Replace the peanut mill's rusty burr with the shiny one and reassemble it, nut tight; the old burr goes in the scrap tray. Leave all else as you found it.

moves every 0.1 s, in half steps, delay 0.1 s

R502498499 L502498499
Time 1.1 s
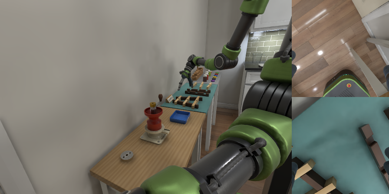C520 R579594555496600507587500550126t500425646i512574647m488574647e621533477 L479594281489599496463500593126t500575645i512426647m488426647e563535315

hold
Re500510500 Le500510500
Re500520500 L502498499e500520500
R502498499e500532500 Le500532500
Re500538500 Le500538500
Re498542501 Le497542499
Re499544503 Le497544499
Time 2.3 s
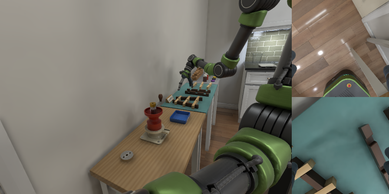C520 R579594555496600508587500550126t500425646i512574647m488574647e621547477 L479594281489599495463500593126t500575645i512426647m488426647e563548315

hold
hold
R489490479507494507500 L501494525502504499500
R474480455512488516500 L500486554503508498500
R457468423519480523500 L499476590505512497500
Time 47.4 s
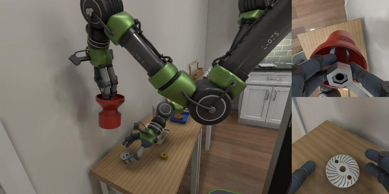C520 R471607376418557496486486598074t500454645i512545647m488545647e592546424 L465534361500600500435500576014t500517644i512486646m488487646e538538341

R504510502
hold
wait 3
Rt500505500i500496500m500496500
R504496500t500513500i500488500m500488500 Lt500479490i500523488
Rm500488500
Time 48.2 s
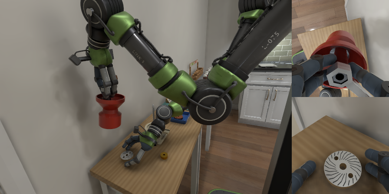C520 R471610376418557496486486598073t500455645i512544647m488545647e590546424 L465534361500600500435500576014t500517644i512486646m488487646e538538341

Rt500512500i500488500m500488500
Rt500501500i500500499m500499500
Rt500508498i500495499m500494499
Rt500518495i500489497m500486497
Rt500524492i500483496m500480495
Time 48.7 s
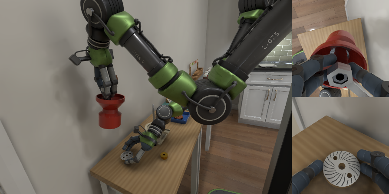C520 R471610376418557496486486598051t500466645i512533646m488536647e590546424 L465534361500600500435500576014t500518644i512486646m488487646e538538341

Rt500521493
R502484503t500523493i500487497m500471493
R504468502t500521494m500468493
R508442505498498501500t500519494i500495499
R518420510t500517495i500499500m500472494
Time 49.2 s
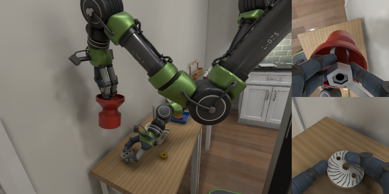C520 R471609376418558496486486598035t500474643i512514642m488540647e591546424 L465534361500600500435500576014t500518644i512486646m488487646e538538341

R535402523500494500500t500513497i500503501m500474495
R557398535500490500500t500511498i500505502m500475496
R569396544500488500500t500510498i500505502m500477496
R573398546500488500500t500510498i500505501m500478496
R573398546500488500500t500510498i500504501m500480497
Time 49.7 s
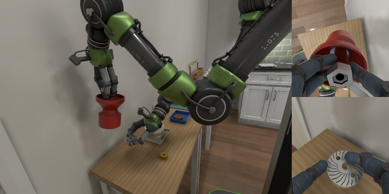C520 R478590381419558492481487597038t500473644i512516643m488539647e603551430 L465534361500600500435500576014t500518644i512486646m488487646e538538341

R573400546501486502500t500509498m500479496
R574402548501486502500m500477496
R574402551501486502500
R574404555500486500500
R571406562498484501500
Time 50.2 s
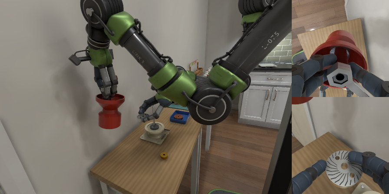C520 R494569391420558484471486595040t500471645i512519644m488538647e616555435 L465534361500600500435500576014t500518644i512486646m488487646e538538341

R562422574498484501500
R551442586500482500500
R526482587500484500500t500512497m500480496
R503516581500488500500
R490538556
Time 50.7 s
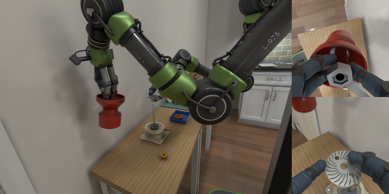C520 R506555406422558475460487591040t500471645i512519644m488537647e621556439 L465534361500600500435500576014t500518644i512486646m488487646e538538341

R492538533500496500500
R498524513
hold
hold
R504498500
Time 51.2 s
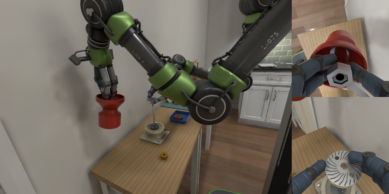C520 R504561414423558472457487589040t500471645i512519644m488537647e621556440 L465534361500600500435500576014t500518644i512486646m488487646e538538341

hold
hold
R504502500500504500500
R506506499500506500500
R506510499500506500500
R504512500
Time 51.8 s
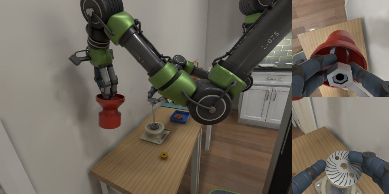C520 R504563414423558473459487590040t500471645i512519644m488537647e622556439 L465534361500600500435500576014t500518644i512486646m488487646e538538341

R503512501
R503512501
R503512501
R506512501
hold
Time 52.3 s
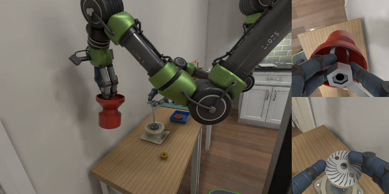C520 R504565413423558474460487591040t500471645i512519644m488537647e623556439 L465534361500600500435500576014t500518644i512486646m488487646e538538341

R506502501
hold
hold
R503518501
R503542501
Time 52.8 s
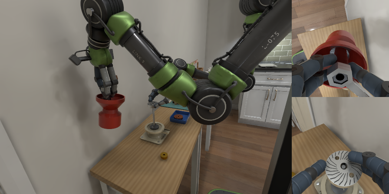C520 R504567413423558474460487591040t500471645i512519644m488537647e624556439 L465534361500600500435500576014t500518644i512486646m488487646e538538341

R504566500
R504576500
R504582502
R503582501
R504574502
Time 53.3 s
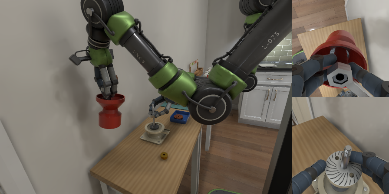C520 R504582413423558474460487591040t500471645i512519644m488537647e626556439 L465534361500600500435500576014t500518644i512486646m488487646e538538341

R503562501
R503546501
R503532501
R503524501
R504518502
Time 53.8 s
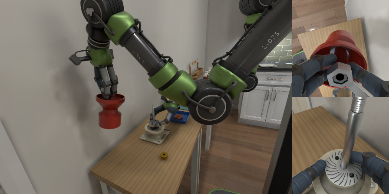C520 R504594413423558474460487591040t500471645i512519644m488537647e627556439 L465534361500600500435500576014t500518644i512486646m488487646e538538341

R503512501
hold
hold
hold
Rt500509498m500484497 L517494520500502500500
R503500501500498500500t500503499m500495499 L531494539501504502500
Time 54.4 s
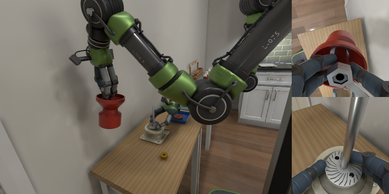C520 R504596413423558474460487591040t500471645i512519644m488537647e627556439 L465534361500600500435500576014t500518644i512486646m488487646e538538341

Rt500499500i500501500m500501500 L551492567501508502500
R507498503 L565492587500512500500
R524494509t500498500i500502500m500501500 L576492601500514500500
R544486515t500497500i500504500m500502500 L580494606500514500500
R563480522t500491500i500514501m500508500 L583492608502514499500
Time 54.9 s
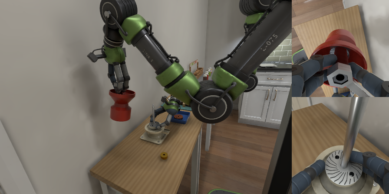C520 R505596414423558474459487590044t500469645i512520644m488539647e627556439 L475534374500600500440500580014t500518644i512486645m488487646e543541347

R571472527498502501500t500488501i500520502m500509500 L583492608502514499500
R574466532498504501500m500505500 L583492608502514499500
R574456539500506500500t500494500i500511501m500500499 L582494607500514500500
R576442547500510500500m500496500 L578496604500514500500
R577428556500512500500i500503501 L574498598502512499500
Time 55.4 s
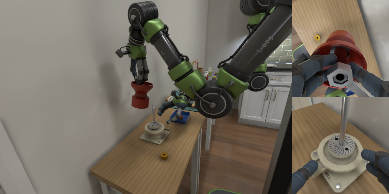C520 R519590420422558475461487591069t500457646i512540646m488546647e641556437 L492533398500600500449500586014t500518644i512486645m488487646e551543357

R577422560501514502500i500502500m500498500 L561510580502510499500
R573422558501514502500 L547522558502508499500
R560434548501514502500 L527538533
R544450534500510500500 L514546515
R526472519 L505548504
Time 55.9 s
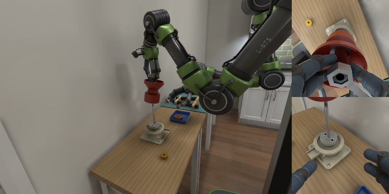C520 R534575432420557482470487594070t500456645i512543646m488543647e655553431 L504537414500600500455500589014t500518644i512486645m488487646e558545363

L503542501
L502526499
R502498499
L503498498501500502500
hold
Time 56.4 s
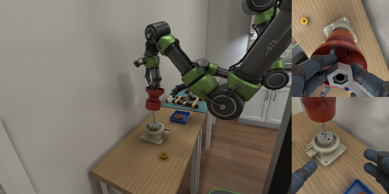C520 R537571435420557484472487595070t500456645i512543646m488543647e656552429 L504546415500600500455500590014t500518644i512486645m488487646e563548359

hold
hold
hold
R501498497
hold
R501498497
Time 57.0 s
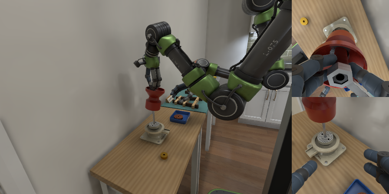C520 R537571435420557484472487595070t500456645i512543646m488543647e656552429 L504546415500600500455500590014t500518644i512486645m488487646e563548359

hold
hold
L502496499
L502500499
L503504501
L503508498
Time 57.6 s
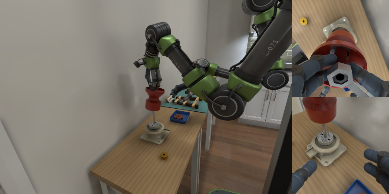C520 R537571435420557484472487595070t500456645i512543646m488543647e656552429 L504547415500600500455500590014t500518644i512486645m488487646e563548359

L503508498
L503508498
L502508499
L502508499
L502506499
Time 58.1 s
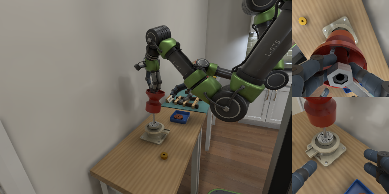C520 R537571435420557484472487595070t500456645i512543646m488543647e656552429 L504550415500600500455500590014t500518644i512486645m488487646e565549358

hold
hold
hold
L499510498
L495528496
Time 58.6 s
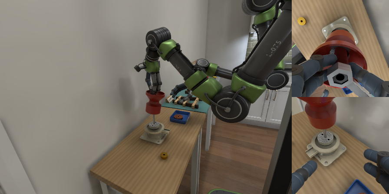C520 R537571435420557484472487595070t500456645i512543646m488543647e656552429 L504551415500600500455500590014t500518644i512486645m488487646e565549357

L494544494
L495550496
L496556498
L499562498
L501564497
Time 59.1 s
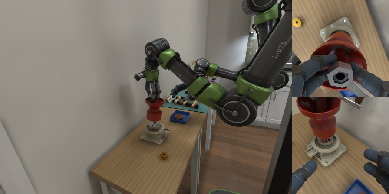C520 R537571435420557484472487595070t500456645i512543646m488543647e656552429 L503562415500600500455500590014t500518644i512486645m488487646e569551354

L502562499
L502550499
L502536499
L502526499
L502520499
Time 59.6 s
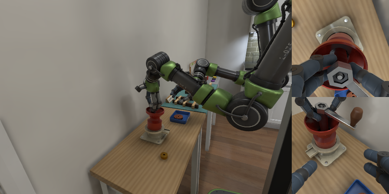C520 R537571435420557484472487595070t500456645i512543646m488543647e656552429 L503574415500600500455500590014t500518644i512486645m488487646e573553350

L502512499
L502504499
hold
Lm500514494
hold
L502496499
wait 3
L502494499
hold
hold
L502496499
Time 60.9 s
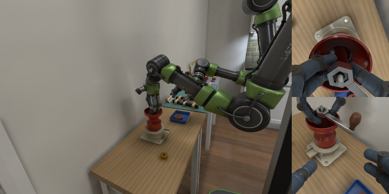C520 R537571435420557484472487595070t500456645i512543646m488543647e656552429 L503577415500600500455500590014t500518644i512486645m488487646e574553350

Lt500479491i500522488
L502500499t500490497i500511496m500507498
L502502499t500501500i500500501m500499500
L500504500t500502500i500498500m500498500
Lt500503500i500497500m500497500
Lt500503500i500497499m500497500
Lt500509500i500490500m500488500
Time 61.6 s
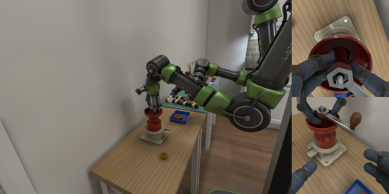C520 R537571435420557484472487595070t500456645i512543646m488543647e656552429 L503577415500600500455500590020t500521645i512483646m488484646e574553350

Lt500507500i500490500m500487500
L503498498m500490500
L503486498m500496500
L503466498
L502444499
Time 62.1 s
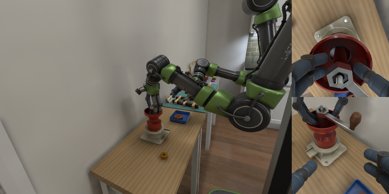C520 R537571435420557484472487595070t500456645i512543646m488543647e656552429 L503576415500600500455500590038t500528645i512473646m488472646e574553350

L502432499
L504420491
L505406478t500502500i500498500m500499500
L510404452t500505500i500495500m500496500
L515408425
